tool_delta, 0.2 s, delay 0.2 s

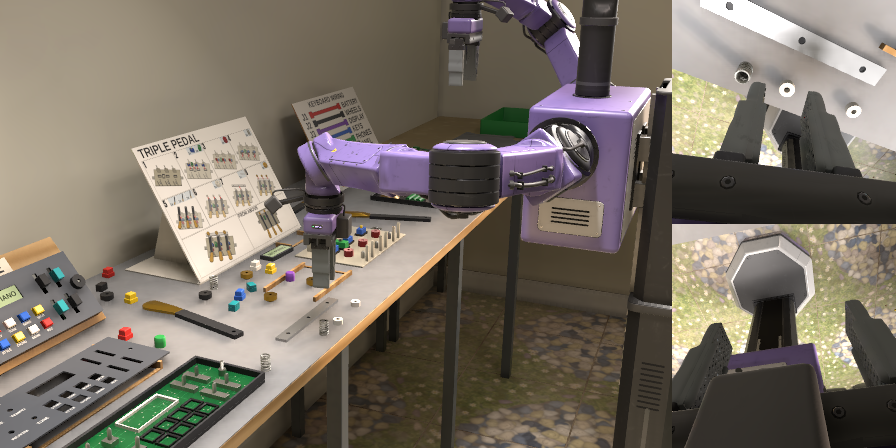R 269 211 1727, 0 100 0, 43 0 90, 94. L -22 506 1322, 0 100 2, 22 -2 98, 30. Base. Camera 597, 0 30 96, 100 0 0

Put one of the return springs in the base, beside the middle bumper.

R500501500500500500500 L498458516502499498500 B500500500
